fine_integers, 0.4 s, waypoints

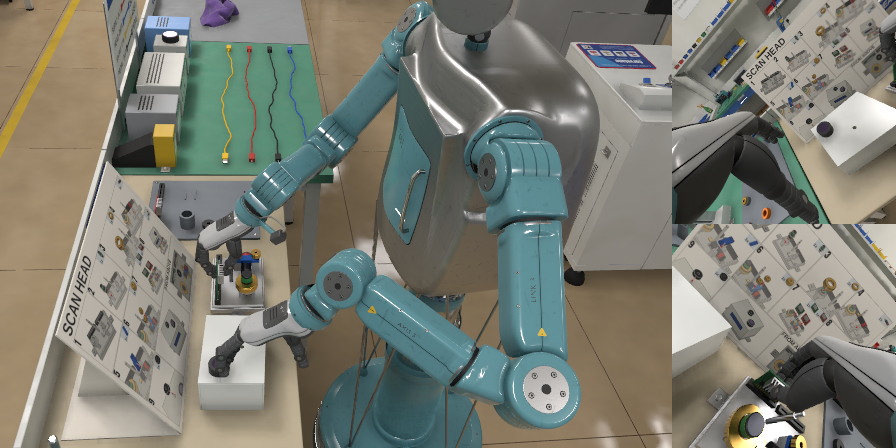R 472 4 883, 0 0 -100, 100 -3 0, 6, tips 15 37 124, 21 58 125, 4 58 125. L 414 317 987, 1 0 -100, -100 6 -1, 96, tips 15 12 123, 21 -106 124, 4 -107 125. Base. Camera 478 917 1775, -19 -74 -64, -98 17 9
47162,362,88298,22535,21859,10,578,1528,3700,12366,2093,5769,12470,432,5788,12509,41401,31661,98690,-21504,22810,-47,9600,1516,1233,12298,2121,-10564,12425,433,-10699,12478,0,0,0

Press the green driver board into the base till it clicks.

47165,355,87862,22503,21889,11,0,2279,8694,8774,1893,2369,10372,522,3543,11161,41391,31665,98691,-21504,22809,-47,9600,1516,1193,12311,2122,-10561,12426,439,-10690,12482,10,-17,-4
